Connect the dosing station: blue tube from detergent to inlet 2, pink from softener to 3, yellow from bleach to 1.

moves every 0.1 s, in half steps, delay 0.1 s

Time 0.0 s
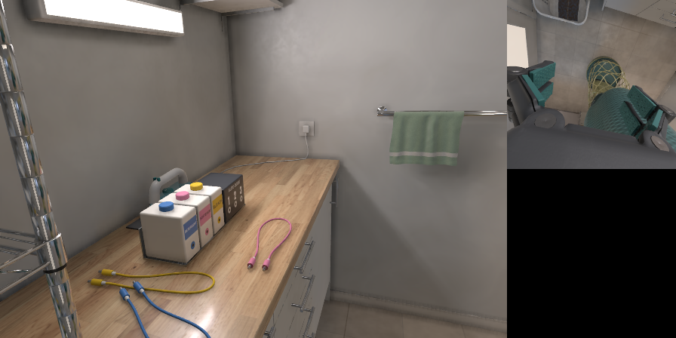C516 R586518298500600500540500591112e626440409

hold
B504500500
B513500500
B525500500
B537500500
B548500499
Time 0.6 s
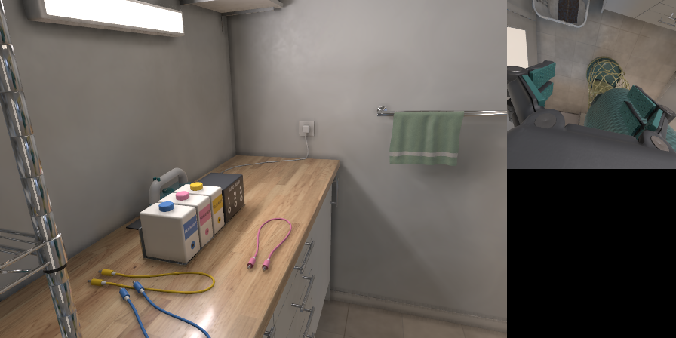C516 R577517302500600500540500591112e617440413

B556500499
B561500499
B563500499
B564500499
B561500500
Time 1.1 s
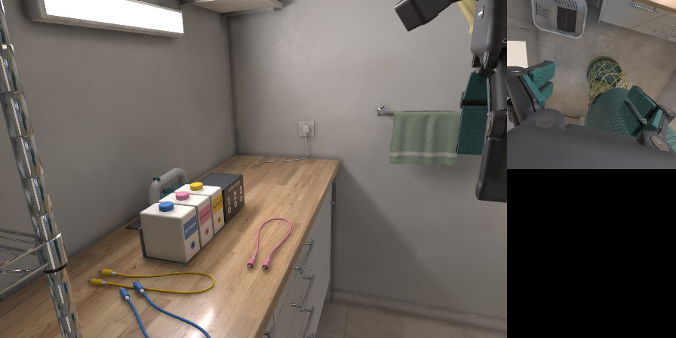C516 R547518315500600500541500591112e588440426

B554500500
B545500499
B534500499
B522500500
hold
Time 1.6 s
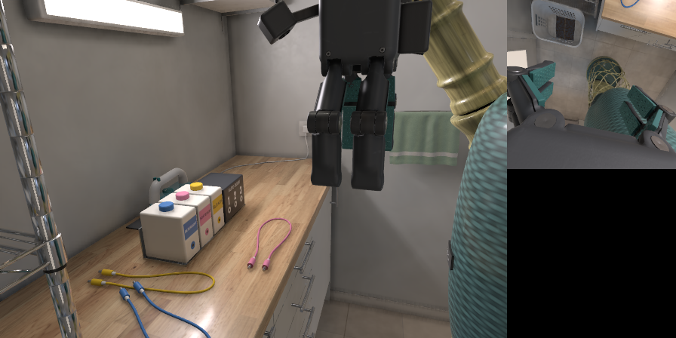C516 R527518324500600500541500591112e568440435

hold
hold
hold
hold
R492504507500502511460e501502515
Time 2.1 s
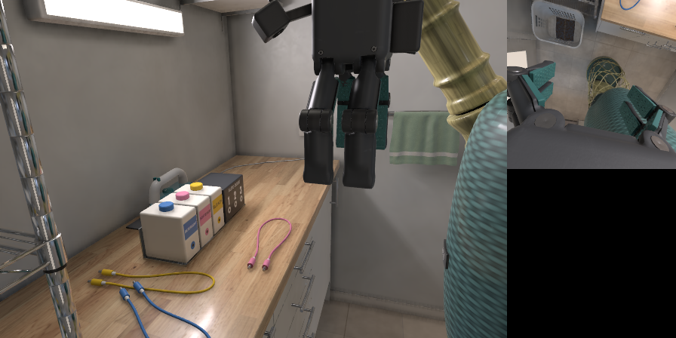C516 R527518324500600500541500591112e568440435

R488506513497504527460e510498528
R479510524494508544460e549476529
R470514534493510560460
R465516540490512567472
R462518541489512570500
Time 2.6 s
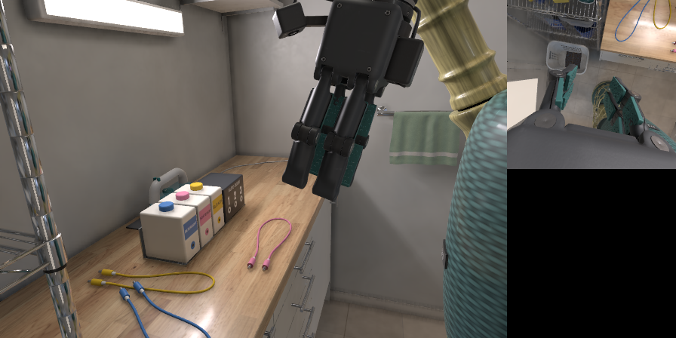C516 R520521331459591497543522587047e584432440

R462516541487510564500e608454481
R465516538486508556500e562478495
R465516538484506550500e515498512
R465516540482504546500e474512528
R467516539482504545500e436530546
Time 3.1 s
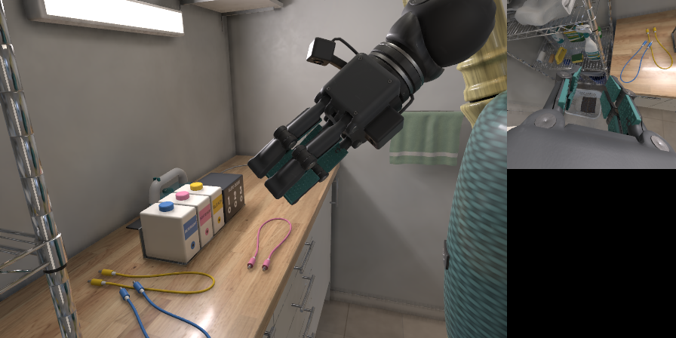C516 R510526342420559491530553580046e595428441

R465518540480502545500e419542546
R458520544476502547500e417548540
R453522548472500546500
R449526554469498543500
R445530560466496542500
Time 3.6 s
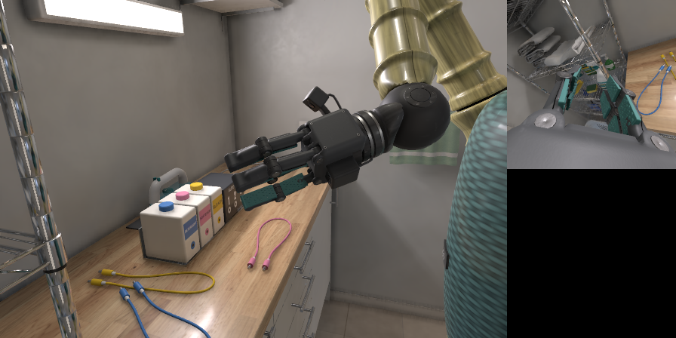C516 R499531354404520483505576565046e573441453

R440534564463492534500
R436538565463488526500
R432540566464486517500
R428544568464482506500
R422550568466478493500
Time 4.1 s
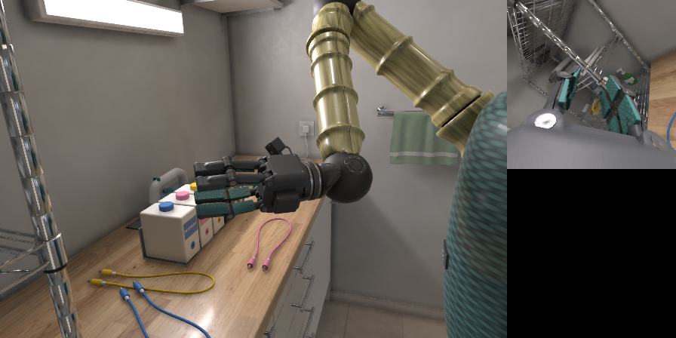C516 R482541371405494470483592535046e555470480

R414554569466474482500
R413556565470472468500
R413558560476470457500
R417554555482470449500
R425552552487472445500
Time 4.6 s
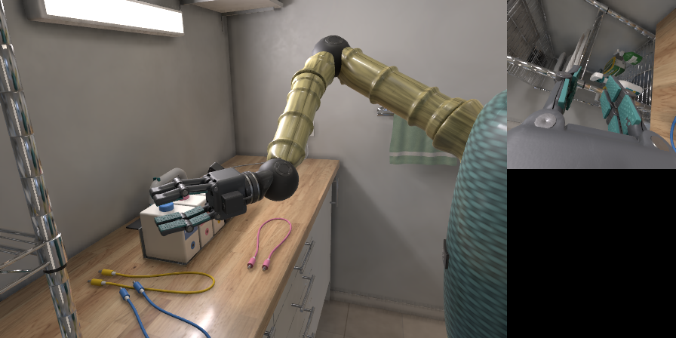C516 R459556387415511448508599508046e561494508

R430548548493474443500
R435546544499474443500
R438548541505474441500
R442554540510476439500
R447564536520478438500
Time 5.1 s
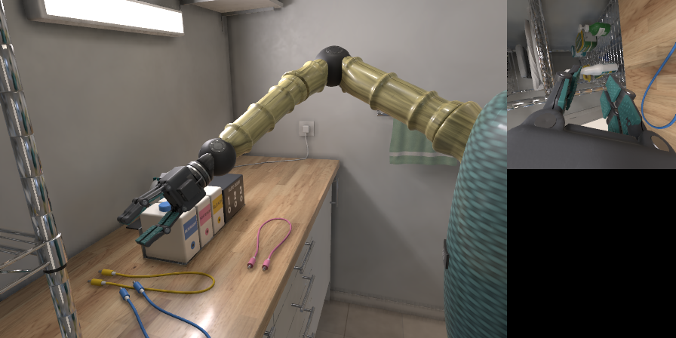C516 R442570399446548431555582515046e559496508

R452574532530478436500e421448384
R459576527543478440500e409462369
R468578524554482449500e409484369
R479576518563486461500e419484361
R488570513567488472500e431482359
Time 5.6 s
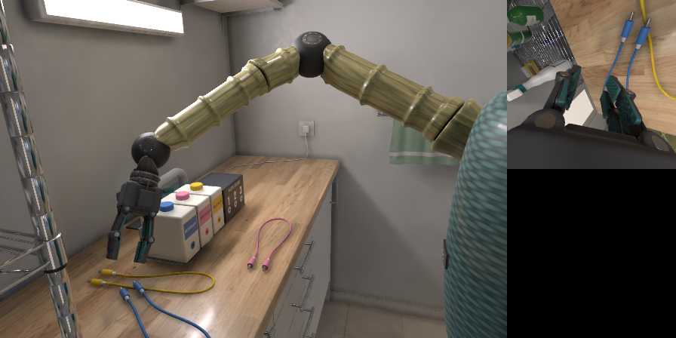C516 R433590407491588453580534549046e538489476

R492560507569488484500e444478359
R497560503568490493500e456474350
R499560503553492500500e465484372
R500560500530496500500e477506428
R501552502
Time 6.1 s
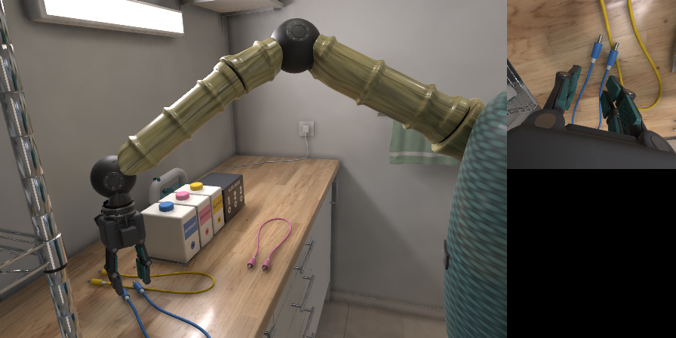C516 R431605408501600499577500563046e527486446

R501532502
R500510500
hold
hold
hold
